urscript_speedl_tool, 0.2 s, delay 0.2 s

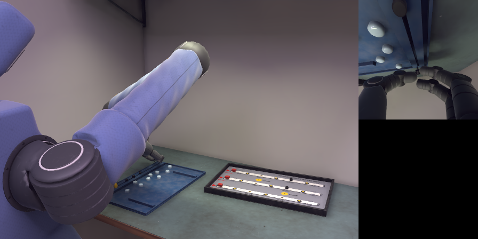R -124 586 1527, 43 66 62, -73 -15 67, 1, tips 0 -14 159, 15 12 161, -15 7 158. Base. Camera 635, -1 26 97, 100 3 0

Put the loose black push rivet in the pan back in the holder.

speedl(in_tool([0.000, 0.000, 0.000, 0.00, 0.00, 0.00]), a=5)
rq_move(255)
set_thumb([0.000, 0.000, 0.000])
set_index([0.000, 0.000, 0.000])
set_middle([0.000, 0.000, 0.000])
set_base([0.000, 0.000, 0.00])
